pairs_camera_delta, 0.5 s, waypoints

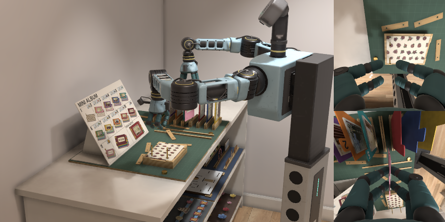R 114 -114 2307, 4 98 22, 89 6 -46, 0, tips 19 -5 130, 19 6 130, -19 6 130, -19 -5 130. L -34 76 1912, 0 95 32, 36 -30 88, 21, tips 19 19 109, 19 -18 109, -19 -18 109, -19 18 109. Base. Camera 1669, 0 -95 -32

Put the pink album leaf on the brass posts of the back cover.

R: position x=-38 y=+46 z=-113 rotation rx=-23.9 ry=+24.6 rz=-3.0 thumb thumb_x=+0 thumb_y=+24 thumb_z=-16 index index_x=+0 index_y=-36 index_z=-28 middle middle_x=+0 middle_y=-36 middle_z=-28 ring ring_x=+0 ring_y=+35 ring_z=-27 | L: position x=+0 y=+0 z=+0 rotation rx=+0.1 ry=+0.0 rz=+0.0 grip=-1 thumb thumb_x=+0 thumb_y=+0 thumb_z=+0 index index_x=+0 index_y=+0 index_z=+0 middle middle_x=+0 middle_y=+0 middle_z=+0 ring ring_x=+0 ring_y=+0 ring_z=+0 | base forward=+0 left=+0 turn_left=+0.0
